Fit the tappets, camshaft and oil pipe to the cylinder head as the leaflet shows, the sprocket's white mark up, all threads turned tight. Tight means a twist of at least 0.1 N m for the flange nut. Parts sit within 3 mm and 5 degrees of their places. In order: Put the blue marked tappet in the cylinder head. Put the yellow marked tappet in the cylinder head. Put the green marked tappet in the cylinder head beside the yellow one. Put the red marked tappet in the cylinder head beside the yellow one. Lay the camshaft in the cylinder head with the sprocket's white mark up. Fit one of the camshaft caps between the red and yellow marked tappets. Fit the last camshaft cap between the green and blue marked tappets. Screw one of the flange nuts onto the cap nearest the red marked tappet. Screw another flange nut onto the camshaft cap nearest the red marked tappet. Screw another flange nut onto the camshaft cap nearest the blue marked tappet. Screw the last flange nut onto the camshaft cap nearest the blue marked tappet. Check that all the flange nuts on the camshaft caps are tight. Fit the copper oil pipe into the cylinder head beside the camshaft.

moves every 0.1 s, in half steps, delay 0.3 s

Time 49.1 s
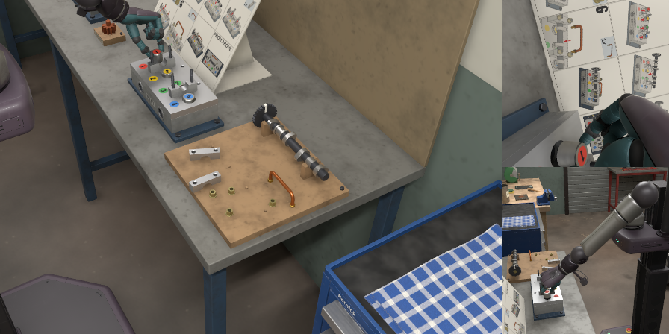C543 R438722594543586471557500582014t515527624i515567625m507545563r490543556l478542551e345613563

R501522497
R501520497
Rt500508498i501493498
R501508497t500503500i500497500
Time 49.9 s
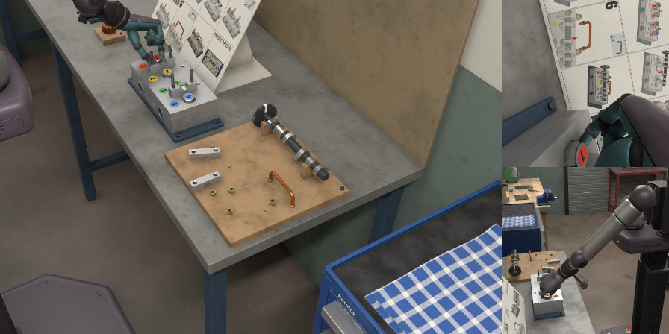C543 R438726594543586471557500582015t515526624i515567625m507545563r490543556l478542551e346616564

Rm500499504r500498504l500499503
Rm500499506
Rm500500506r500498507l501498506
Rm500500506l501499503
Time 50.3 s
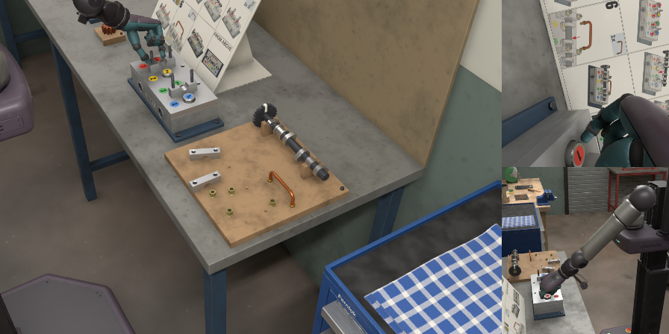C543 R438727594543586471557500582022t515522625i515572626m507545563r490543556l478542551e346616564

Rm500500505r500500504l500500503
Rm500499504r500500502l500500502
Rm499500502r500500502
Rr500500502l501500502
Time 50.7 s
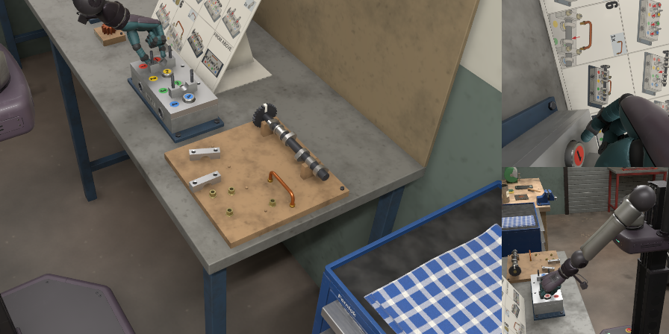C543 R438727594543586471557500582023t515521625i515572626m507544570r490540563l478539556e346616564

Rm500500501
R500496496l501500501
R500478496
R502454495503502501500t500495500i500505500
R509418491507506505500t500484500i500517500
R520390481510510511500
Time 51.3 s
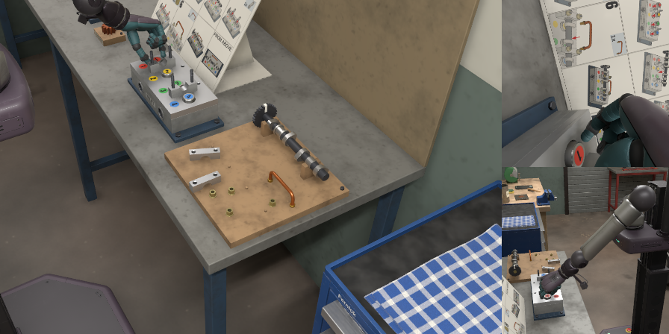C543 R438727594543586471557500582022t515521625i515573626m506543574r490541566l479539559e346616564

R547382459513514513500
R573392435517516516500
R599422413517518516500
R614450401519518515500
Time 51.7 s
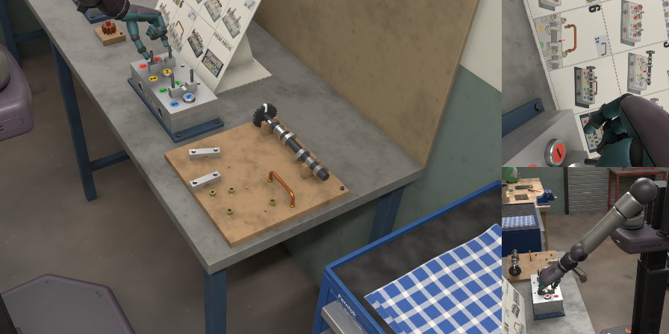C543 R439717593540587472558499581042t515508625i515587626m506543574r490541566l479539559e347607561

R620476396518516513500
R621494393517514512500
R621504393516512510500
R623512392516512510500
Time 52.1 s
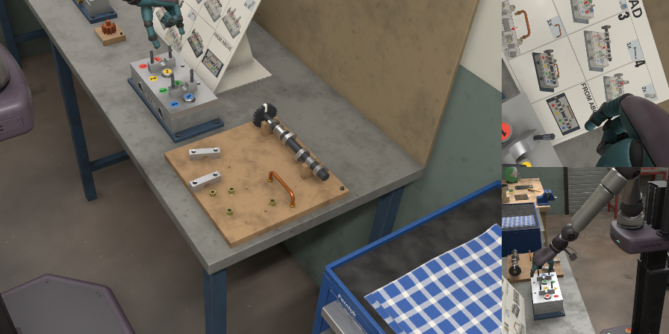C543 R449705584531592476565498576047t515504625i515589626m506543574r490541566l479539559e368588550

R626516390516512510500
R628518389516514510500
R627520388516514510500
R626520386517514507500
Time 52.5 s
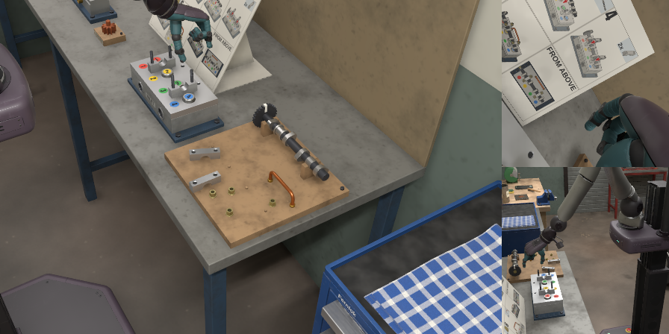C543 R469705567523596482571497570047t515504625i515589626m506543574r490541566l479539559e398581534

R626520386517514507500
R626522386517514507500
R626526386518514509500
R625530387518514509500
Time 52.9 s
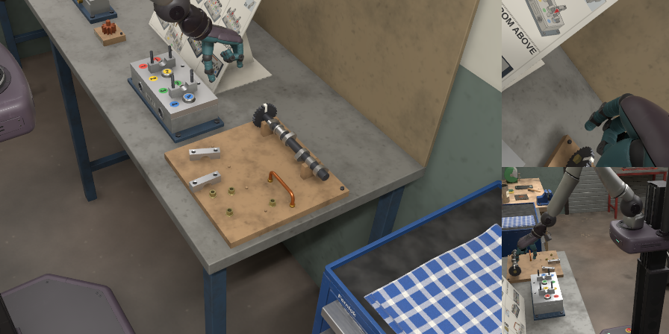C543 R486708554517598487575495566047t515504625i515589626m506543574r490541566l479539559e420583514

R617536390517514507500
R608542399517512507500
R582548423515510504500
R555548448513508503500
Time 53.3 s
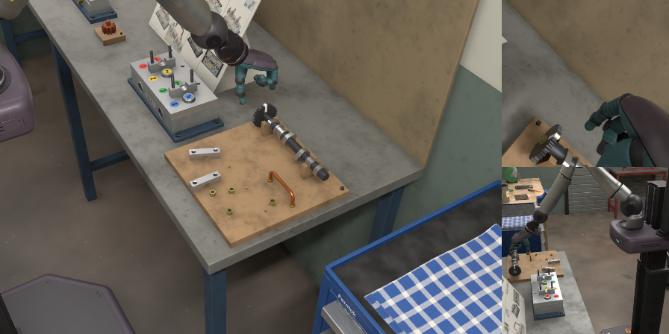C543 R505711538512599495580494560047t515504625i515589626m506543574r490541566l479539559e436592491

R526536471
R510520488504504500500
hold
hold
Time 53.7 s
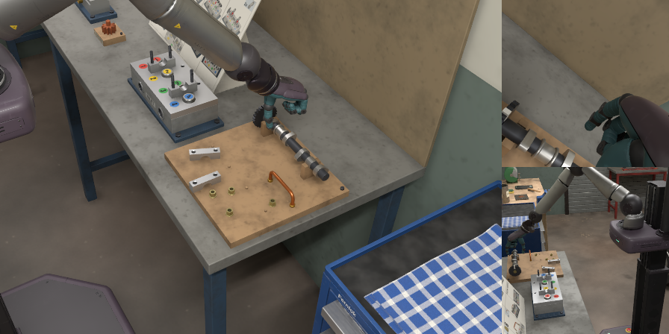C543 R522719523508600503584492554047t515504625i515589626m506543574r490541566l479539559e444606472

hold
hold
R497498499
hold
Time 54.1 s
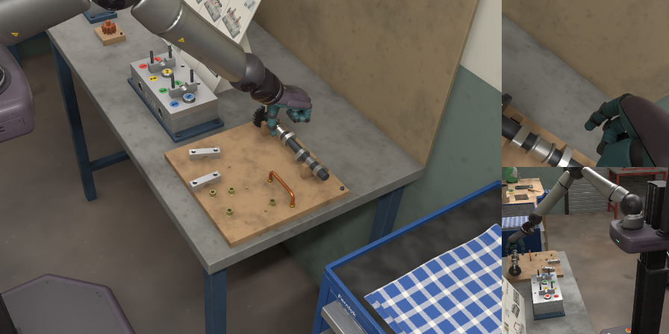C543 R524722521508600505585491552047t515504625i515589626m506543574r490541566l479539559e445609470

R496498500
hold
R496498502
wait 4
Rt500498500i500502500m500500503
Rt500494500i502507500m499504519r500498511l500499504
Rt500488500i504512500m498525542r499508537l501499523
Rt500486499i505512499m498549545r497542553l497520544
